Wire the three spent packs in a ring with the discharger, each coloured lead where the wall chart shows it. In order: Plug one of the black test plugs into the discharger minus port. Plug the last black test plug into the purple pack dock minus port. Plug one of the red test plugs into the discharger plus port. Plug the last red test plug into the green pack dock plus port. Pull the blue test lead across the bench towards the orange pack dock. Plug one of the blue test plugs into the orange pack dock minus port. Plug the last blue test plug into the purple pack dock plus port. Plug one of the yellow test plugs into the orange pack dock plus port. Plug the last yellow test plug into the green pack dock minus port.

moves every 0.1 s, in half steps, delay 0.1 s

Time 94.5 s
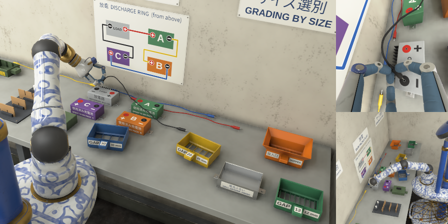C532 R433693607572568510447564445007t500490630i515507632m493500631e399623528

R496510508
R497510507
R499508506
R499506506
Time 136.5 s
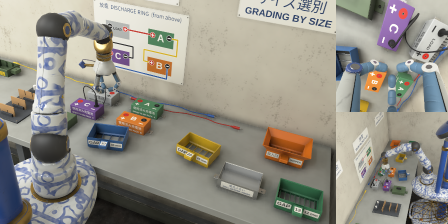C532 R443680565500600500553500585022t500481633i517510633m484509633e418590495

R529438553504494495500
R534470584507490495500
R537494601508488494500
R538508603510488493500
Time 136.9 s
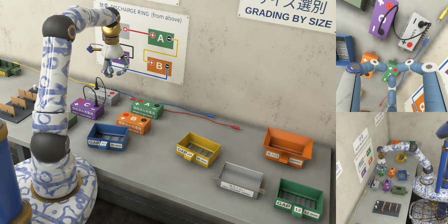C532 R451666578502600504548496588023t500480633i517509633m484510633e420592500

R535526600510488493500
R534544594511488495500
R525570578509492496500
R518590558505496497500
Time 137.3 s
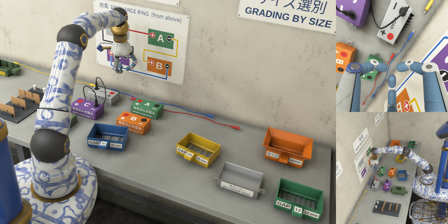C532 R459672598505599511540488591023t500480633i517509633m484510633e425605516

R510604542503498498500
R505606531
R502590520
R500566514
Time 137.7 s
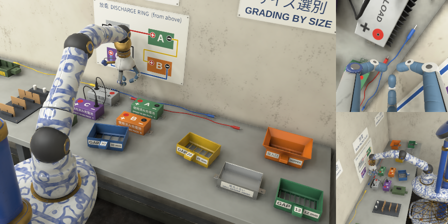C532 R461693605506599512539486591023t500480633i517509633m484510633e428615524

R500536510
hold
hold
hold
hold
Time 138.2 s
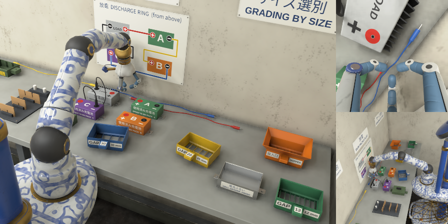C532 R461699606506599513539486591023t500480633i517509633m484510633e428618526

hold
hold
R500504507
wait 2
R501502504
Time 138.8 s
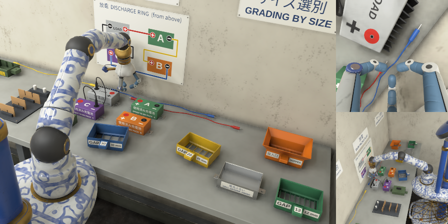C532 R461699606506599513539486591023t500480633i517509633m484510633e428618527

hold
R500502503500496500500
R499498498497484500500
R500494490493468497500
R500488483489450498500
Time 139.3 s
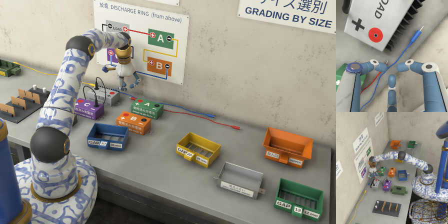C532 R461698605506599513534486593023t500480633i517509633m484510633e428618526

R502486479486436498500
R505484479487430499500e518476477
R503484481487430499500e518476477
R505484482488430501500
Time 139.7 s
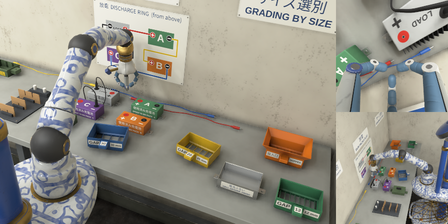C532 R462695600503600507491494599023t500480633i517509633m484510633e431615524

R506488488491432501500
R511500495499432498500i499500500
R513510501508430497500
R515516507512430496500
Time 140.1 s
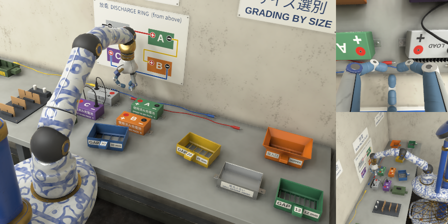C532 R464692597501600504437497577023t500480633i517509633m484510633e435614522

R518520512514430492500
R519522516516432491500
R519520516516434489500
R520520518517434486500
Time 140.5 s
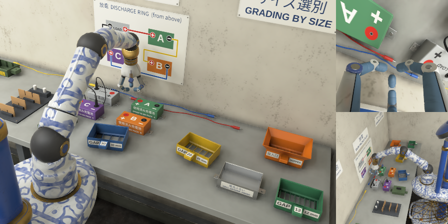C532 R467696599500599516406495535022t500480633i516509633m484510633e440611518

R520520518516436484500
R516520516512446486500
R511514512510462490500
R504508509507480495500
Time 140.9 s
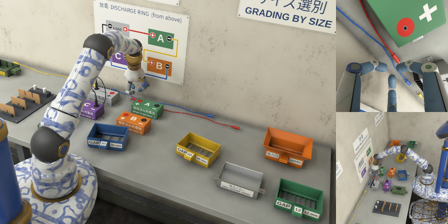C532 R471700602500596527400503492022t500480633i516509633m484510633e446611516

hold
hold
hold
hold
R498514504
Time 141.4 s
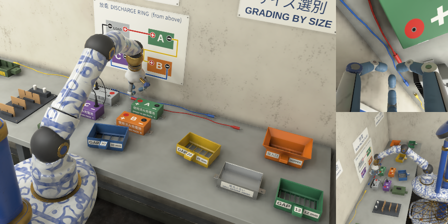C532 R472700602500596529401504487022t500480633i516509633m484510633e447611515

R498524504499500498500
R496534505
R496538505
R498536504
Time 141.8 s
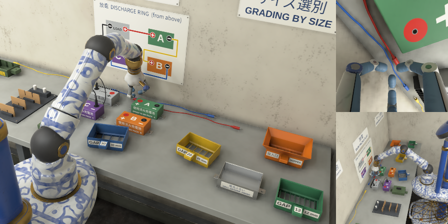C532 R471705602501596528401505487022t500480633i516509633m484510633e447612516

R498528504
R498516504
hold
hold
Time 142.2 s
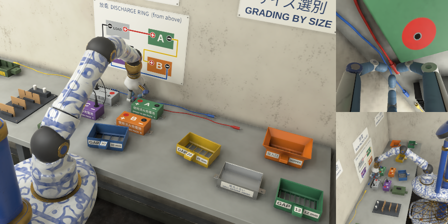C532 R471709602501596528401505487022t500480633i516509633m484510633e448614517

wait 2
R500504503
R500508503500502500500
R499510506
R499510506
R500510503
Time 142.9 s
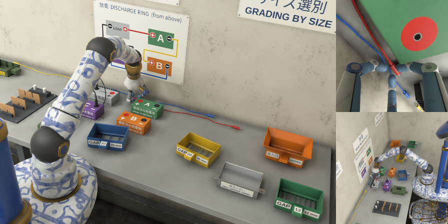C532 R471710603501596529401505488022t500480633i516509633m484510633e448614518

R500510503
R500508503
R498502504
hold
R501504504
